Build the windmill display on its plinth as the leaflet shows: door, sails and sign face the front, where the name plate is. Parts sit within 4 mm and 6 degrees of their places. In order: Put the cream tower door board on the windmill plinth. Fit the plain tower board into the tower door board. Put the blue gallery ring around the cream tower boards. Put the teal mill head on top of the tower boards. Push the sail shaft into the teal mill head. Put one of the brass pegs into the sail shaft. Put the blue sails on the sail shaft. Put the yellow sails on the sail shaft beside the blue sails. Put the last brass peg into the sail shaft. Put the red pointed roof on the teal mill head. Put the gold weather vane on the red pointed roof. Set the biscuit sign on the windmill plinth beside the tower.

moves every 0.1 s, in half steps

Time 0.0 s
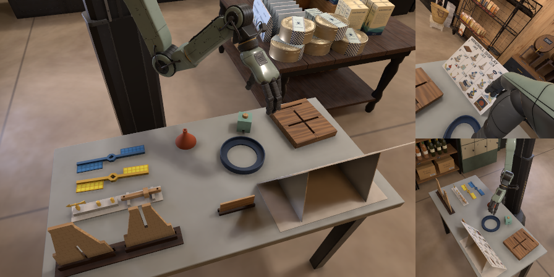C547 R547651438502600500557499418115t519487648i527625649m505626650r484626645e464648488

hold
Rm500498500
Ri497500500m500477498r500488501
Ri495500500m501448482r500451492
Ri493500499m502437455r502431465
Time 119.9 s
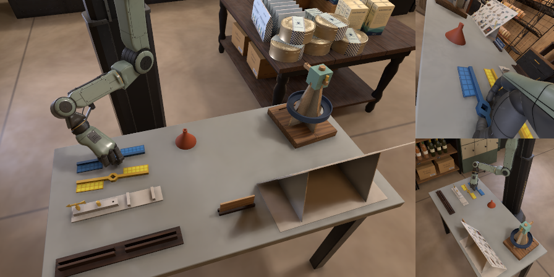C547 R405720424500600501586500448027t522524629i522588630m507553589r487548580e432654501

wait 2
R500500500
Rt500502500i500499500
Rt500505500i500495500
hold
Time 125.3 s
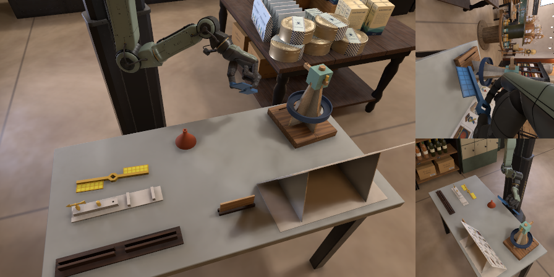C547 R539663465513566426596510526015t523533628i524579631m508554576r486552567e424654503

R575486561473494487500
R579486562471494485500
R583486563472494483500
R584486561472494483500
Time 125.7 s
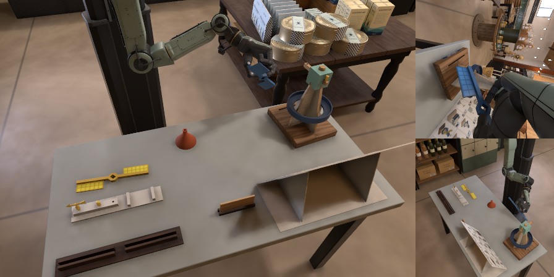C547 R557659478522546414596505527015t523533628i524579631m508554576r486552567e434654502

R584486560472494483500
R585486558472494483500
R587486556470492482500
R588488552470490482500
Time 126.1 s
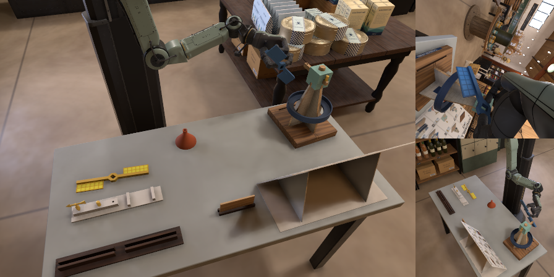C547 R575655490530525408595500530015t523533628i524579631m508554576r486552567e448653507

R586488546474490483500
R580490531476490484500
R565494512479490487500
R538498487489494495500
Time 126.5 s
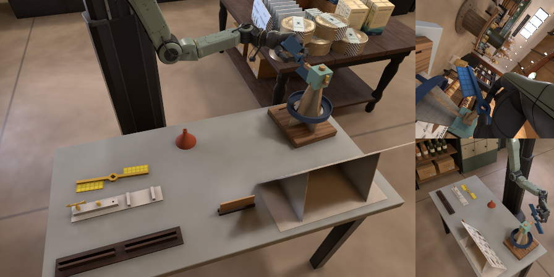C547 R593652497538501407593495538015t523533628i524579631m508554576r486552567e461649512

R516500469
R508500469
R504500480
R504500489
